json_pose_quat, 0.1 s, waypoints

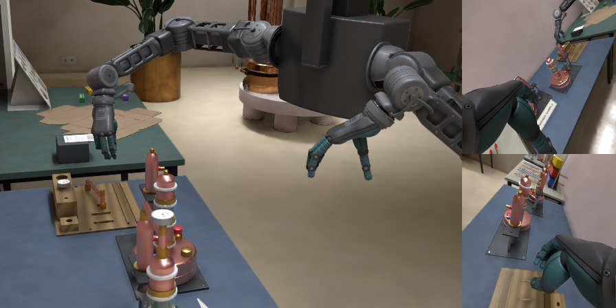R 436 -466 229, -23 -4 -97, 71 67 -19, 25, tips 15 27 124, 24 67 125, 6 68 125, -10 40 66. L 390 300 397, 0 -1 -100, -58 82 0, 96, tips 15 12 123, 21 -106 124, 4 -106 125, -13 -107 122. Base. Camera 1390 920 851, -68 -64 -35, -70 71 5
{"right": {"position": [0.436, -0.466, 0.229], "rotation": [0.097, -0.399, -0.910, 0.063], "gripper": 0.025, "thumb": [0.015, 0.027, 0.124], "index": [0.024, 0.067, 0.125], "middle": [0.006, 0.068, 0.125], "ring": [-0.010, 0.040, 0.066]}, "left": {"position": [0.390, 0.300, 0.397], "rotation": [0.001, 0.303, -0.953, 0.003], "gripper": 0.096, "thumb": [0.015, 0.012, 0.123], "index": [0.021, -0.106, 0.124], "middle": [0.004, -0.106, 0.125], "ring": [-0.013, -0.107, 0.122]}, "base": [0.000, 0.000, 0.000]}

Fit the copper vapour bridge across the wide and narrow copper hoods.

{"right": {"position": [0.431, -0.494, 0.206], "rotation": [0.105, -0.474, -0.871, 0.072], "index": [0.023, 0.067, 0.125]}, "left": {"position": [0.390, 0.300, 0.396], "rotation": [0.002, 0.304, -0.953, 0.001]}}
